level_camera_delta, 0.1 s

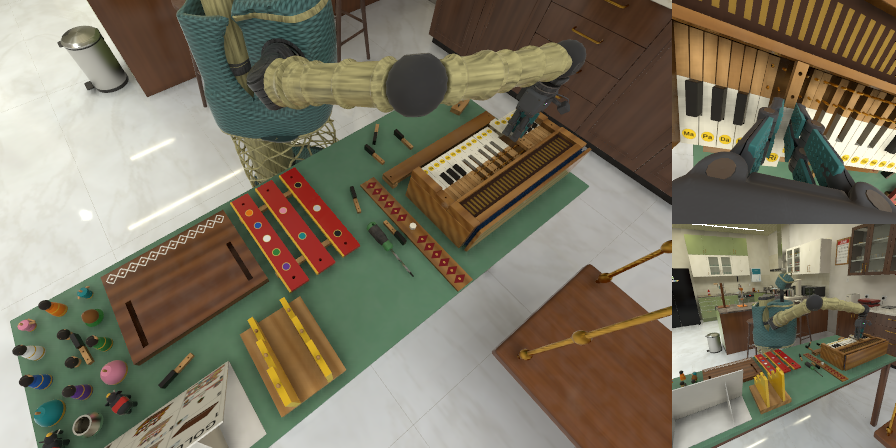R 544 744 742, -10 99 -7, -81 -12 -58, 13. Base. Camera 890, -1 87 49, 100 1 0

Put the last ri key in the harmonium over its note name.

R500504500502500501493 B500500500
